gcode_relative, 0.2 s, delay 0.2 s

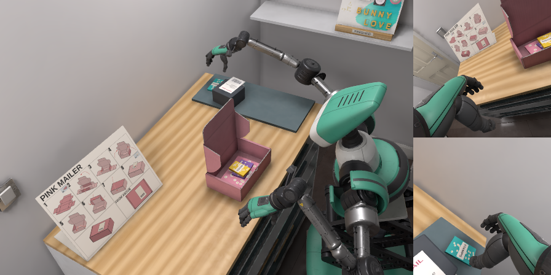R 728 -531 1001, 18 -5 -98, 93 -30 19, 73, tips 15 3 125, 21 91 125, 4 92 125, -13 91 122, -28 93 108. L 442 366 1017, 0 0 -100, -100 8 0, 77, tips 15 -1 125, 21 -93 126, 4 -93 125, -12 -93 121, -28 -95 107. Base. Camera 378 1180 2173, 18 -70 -69, -98 -17 -8

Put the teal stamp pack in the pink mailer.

T1 G91 G1 X0.0 Y-0.7 Z-24.5 A1.0 B3.4 C0.1 S71.4
T1 M100 (thumb) 0.0 -4.0 -0.5
T1 M100 (index) 0.0 3.5 0.0
T1 M100 (middle) 0.0 1.1 0.0
